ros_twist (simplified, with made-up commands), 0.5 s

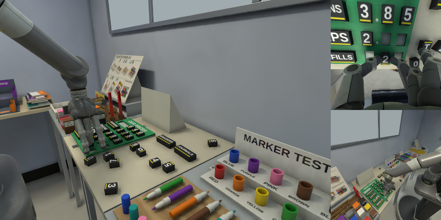R 407 313 897, -1 -7 -100, -12 -99 7, 22, tips 0 -24 176, 30 94 176, 0 21 178, -30 95 176. Base. Camera 152 -437 1253, 64 70 -32, 73 -68 -3

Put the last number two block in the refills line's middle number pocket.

twist: {linear: {x: 0.001, y: 0.000, z: -0.010}, angular: {x: 0.00, y: 0.00, z: 0.00}}
gripper: {position: 0.007}
thumb: {thumb_x: 0.000, thumb_y: 0.000, thumb_z: 0.000}
index: {index_x: 0.000, index_y: 0.000, index_z: 0.000}
middle: {middle_x: 0.000, middle_y: 0.000, middle_z: 0.000}
ring: {ring_x: 0.000, ring_y: 0.000, ring_z: 0.000}
cmd_vel: {linear: {x: 0.000, y: 0.000}, angular: {z: 0.000}}
